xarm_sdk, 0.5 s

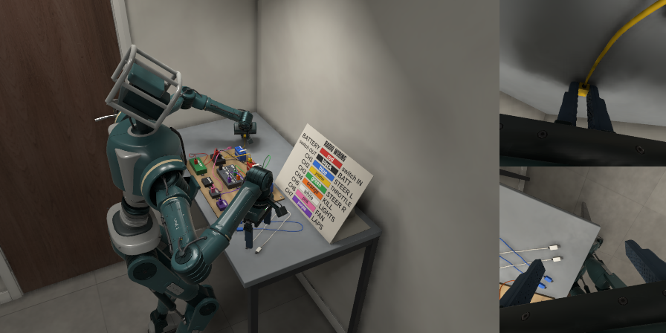R 260 -417 205, -1 1 -100, -81 -58 0, 110. L 605 432 16, 23 57 -79, -92 38 0, 13. Base. Camera -169 -1259 1109, 35 74 -57, 90 -43 -1
right.set_servo_cartesian([259.6, -417.3, 205.0, 179.9, 0.5, -54.3])
right.set_gripper_position(850)
left.set_servo_cartesian([605.3, 431.8, 15.7, 179.8, 38.2, -112.5])
left.set_gripper_position(103)
base.move(0.0, 0.0, 0.0)

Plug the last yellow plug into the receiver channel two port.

right.set_servo_cartesian([259.8, -417.2, 204.7, 179.9, 0.5, -54.3])
left.set_servo_cartesian([602.2, 425.8, 42.1, 180.3, 35.7, -112.3])
left.set_gripper_position(0)
